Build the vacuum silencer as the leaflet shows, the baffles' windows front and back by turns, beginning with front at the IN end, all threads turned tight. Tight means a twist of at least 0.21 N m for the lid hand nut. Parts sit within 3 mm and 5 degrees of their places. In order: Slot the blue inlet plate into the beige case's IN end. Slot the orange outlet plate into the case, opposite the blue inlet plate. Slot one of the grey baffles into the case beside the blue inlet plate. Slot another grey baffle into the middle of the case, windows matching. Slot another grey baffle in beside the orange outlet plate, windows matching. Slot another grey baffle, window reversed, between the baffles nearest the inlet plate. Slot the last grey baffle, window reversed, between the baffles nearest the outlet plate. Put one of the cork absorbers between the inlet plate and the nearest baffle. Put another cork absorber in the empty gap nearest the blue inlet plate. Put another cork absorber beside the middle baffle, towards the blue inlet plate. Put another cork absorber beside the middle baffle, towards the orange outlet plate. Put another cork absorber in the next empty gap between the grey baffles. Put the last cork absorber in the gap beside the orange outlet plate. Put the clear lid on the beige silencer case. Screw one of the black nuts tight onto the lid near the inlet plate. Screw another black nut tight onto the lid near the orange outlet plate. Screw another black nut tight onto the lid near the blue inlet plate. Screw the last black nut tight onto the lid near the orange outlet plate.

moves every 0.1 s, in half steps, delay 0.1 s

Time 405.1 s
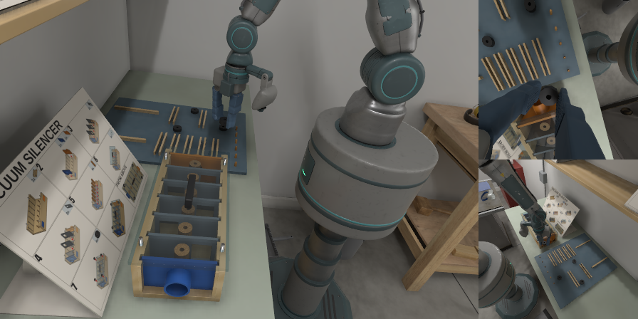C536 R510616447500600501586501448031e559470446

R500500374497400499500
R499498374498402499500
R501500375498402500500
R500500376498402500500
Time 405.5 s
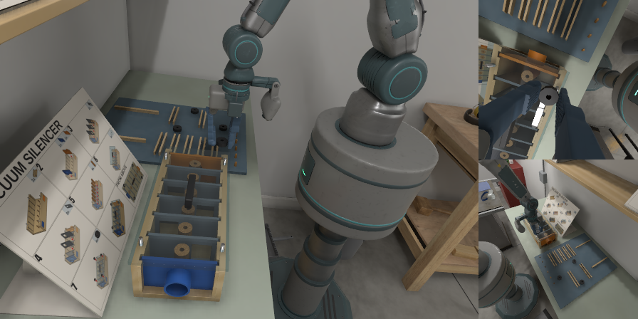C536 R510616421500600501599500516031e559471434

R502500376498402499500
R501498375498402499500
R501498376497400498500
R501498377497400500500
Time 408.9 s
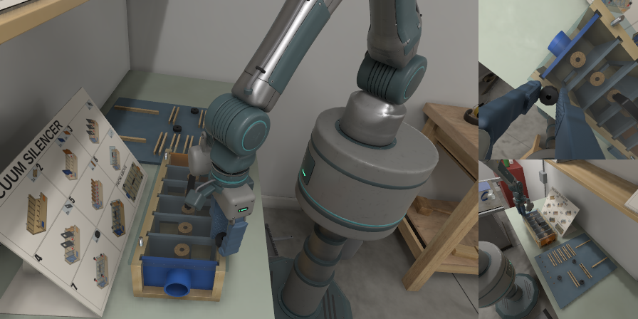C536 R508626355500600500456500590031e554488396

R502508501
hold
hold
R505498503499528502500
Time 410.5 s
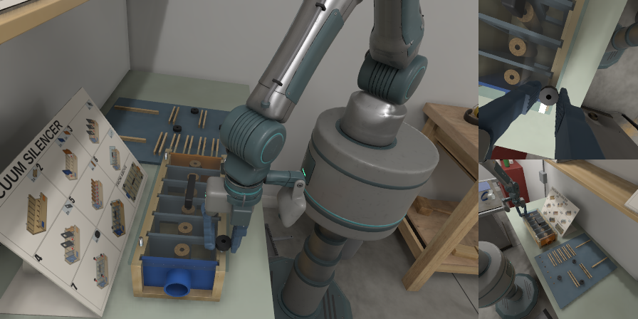C536 R514627352500600501600500492031e556488393

R493498490498622501500
R491498491498622501500
R488498495499622501500
R487498498499622502500
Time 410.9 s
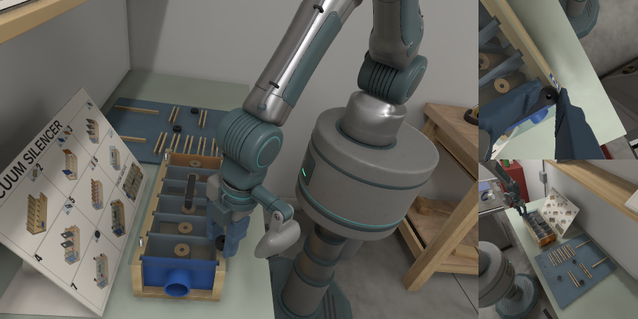C536 R513627349501600501558500418031e555489391

R487498501499622502500
R485498505500622502500
R486496508498622502500
R488496511499622502500
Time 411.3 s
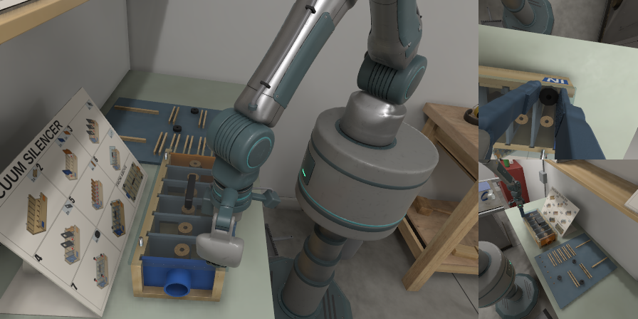C536 R509628348501600500474501403031e554491391

R491496513501622502500
R493496516500622500500
R497496518500622500500
R500496518500620500500
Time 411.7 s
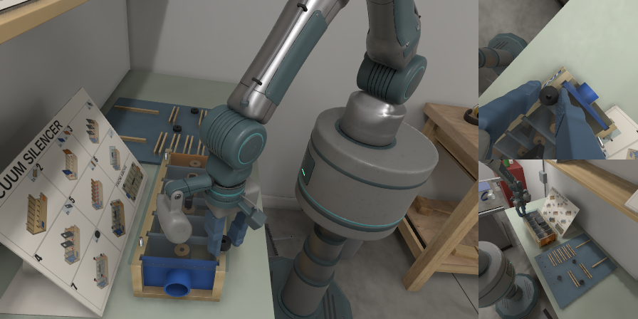C536 R507628350501600500409500458031e552491393

R502496517502616500500
R506496516502600500500
R506496511500576500510
R505496507500542500507
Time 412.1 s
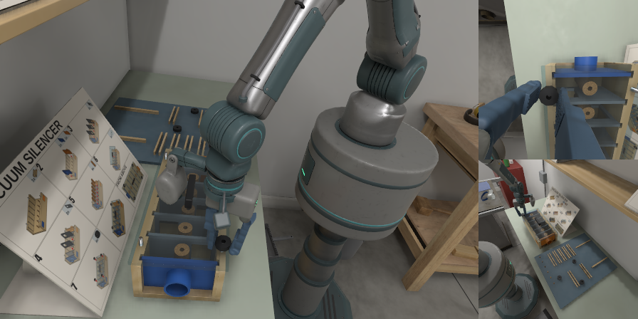C536 R507628353500600499407500537031e552490394

hold
R504498502502502499500
R504498502502498499500
R501498502500484500500
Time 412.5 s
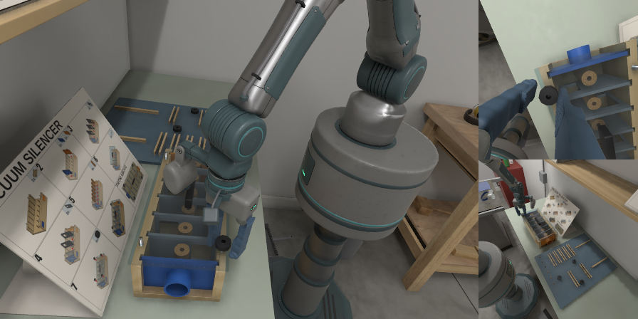C536 R507627354500600500416500554038e552489394

R497498499500466500500
R494498494500430500500
R497496488500398500500
R502498485500380500500
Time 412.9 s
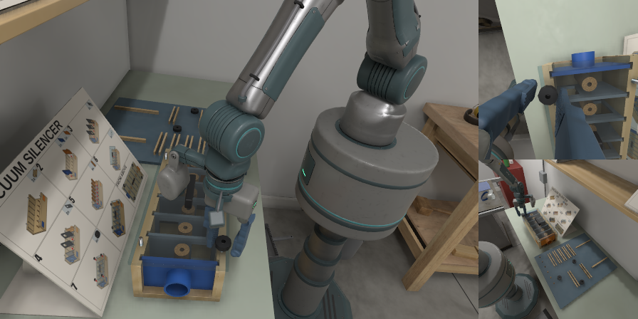C536 R506628353500600500405500531038e552490394

R506496483500378502500
R510498483500376502500
R514498486500376500500
R515498491500378500500
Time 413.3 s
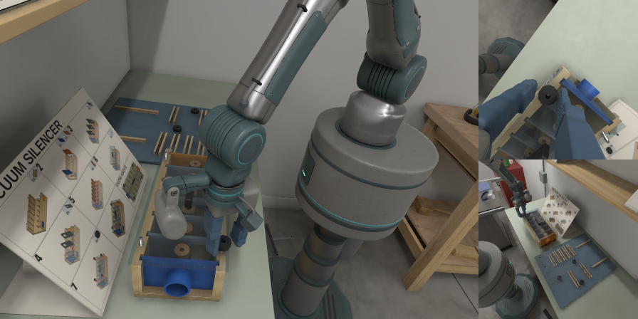C536 R507628350500600500415500447038e552491392

R517498494499378499500
R519498497500378500500
R521498499500378500500
R521498504500378500500
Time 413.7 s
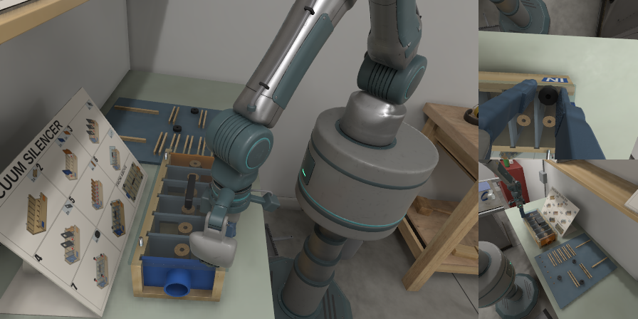C536 R510628348500600500487500401038e554491391

R519498508500378500500
R517498512500378500500
R514498515500376500500
R512500520501376499500
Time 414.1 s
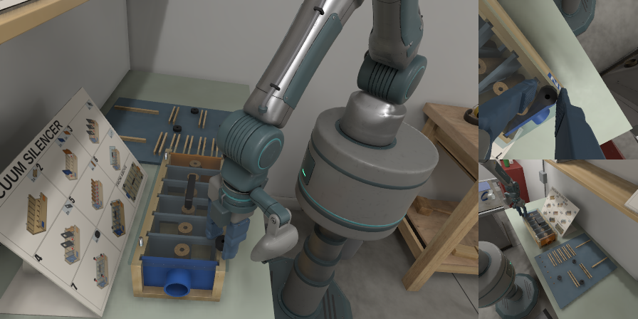C536 R513628349500600500568500427038e556489391

R508498519502378499500
R503498520500378500500
R501496520500378502500
R496496520500378502500
